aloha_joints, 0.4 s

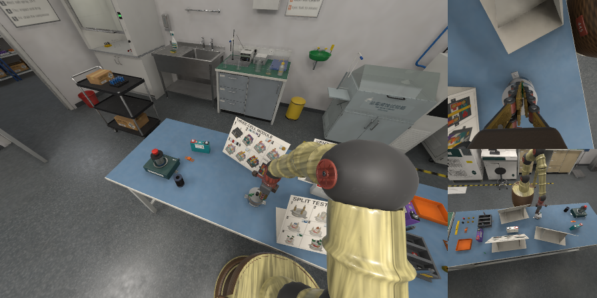R joints -10 1 41 109 0 29 124, 453 77 107, 0 0 -100, -92 40 0, 3. Torso joints 282. Base. Camera 54 212 921, 65 15 -75, 22 -97 0
[-0.176, 0.022, 0.707, 1.899, 0.002, 0.508, 2.160, 0.02, 0.282, 0.000, 0.000, 0.000]

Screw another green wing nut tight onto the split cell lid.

[-0.175, 0.021, 0.707, 1.900, -0.001, 0.508, 2.153, 0.14, 0.282, 0.000, 0.000, 0.000]
